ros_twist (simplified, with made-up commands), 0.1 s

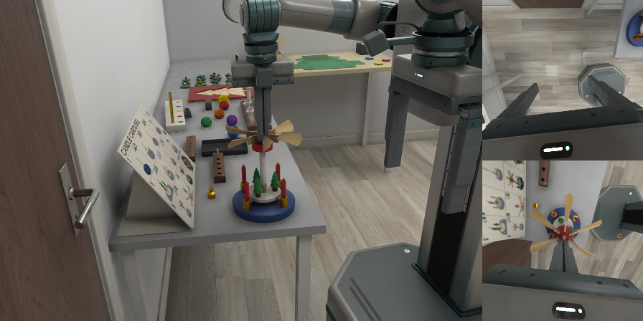R 540 61 203, -1 -1 -100, -99 13 1, 2. L 414 441 260, 0 0 -100, 0 -100 0, 128. Base. Camera 766 892 541, -18 -89 -42, -97 22 -4

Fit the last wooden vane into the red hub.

right_twist: {linear: {x: 0.004, y: 0.000, z: -0.043}, angular: {x: -0.04, y: 0.01, z: 0.00}}
right_gripper: {position: 0.000}
left_twist: {linear: {x: 0.000, y: 0.000, z: 0.000}, angular: {x: 0.00, y: 0.00, z: 0.00}}
left_gripper: {position: 0.128}
cmd_vel: {linear: {x: 0.000, y: 0.000}, angular: {z: 0.00}}
